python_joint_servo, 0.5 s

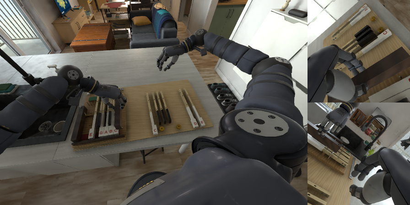R joints 64 76 -63 81 144 -69 -78, 520 -372 1130, 15 40 -90, 33 84 43, 15, tips 15 32 124, 24 61 126, 6 62 125, -10 40 66, -22 39 60. L joints 75 15 -77 81 105 -71 -53, 480 -73 1051, -2 -3 -100, 39 92 -4, 20, tips 15 -30 124, 24 -64 125, 7 -65 125, -10 -43 56, -22 -42 51. Torso joints 794. Base. Camera 113 -42 1498, 51 -34 -79, -55 -83 0
right.servo_j([1.110, 1.333, -1.093, 1.416, 2.513, -1.203, -1.353])
right.gripper.move(0.015)
right.move_thumb(0.015, 0.032, 0.124)
right.move_index(0.024, 0.061, 0.126)
right.move_middle(0.006, 0.062, 0.125)
right.move_ring(-0.010, 0.040, 0.066)
right.move_little(-0.022, 0.039, 0.060)
left.servo_j([1.311, 0.263, -1.352, 1.417, 1.831, -1.240, -0.922])
left.gripper.move(0.020)
left.move_thumb(0.015, -0.030, 0.124)
left.move_index(0.024, -0.064, 0.125)
left.move_middle(0.007, -0.065, 0.125)
left.move_ring(-0.010, -0.043, 0.056)
left.move_little(-0.022, -0.042, 0.051)
torso.move(0.794)
base.move(0.000, 0.000, 0.000)

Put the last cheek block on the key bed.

right.move_thumb(0.015, 0.032, 0.125)
right.move_ring(-0.010, 0.040, 0.065)
right.move_little(-0.021, 0.039, 0.059)
left.servo_j([1.292, 0.266, -1.358, 1.419, 1.819, -1.229, -0.930])
left.gripper.move(0.005)
left.move_thumb(0.018, -0.052, 0.117)
left.move_index(0.023, -0.054, 0.122)
left.move_middle(0.006, -0.055, 0.121)
left.move_little(-0.021, -0.041, 0.052)
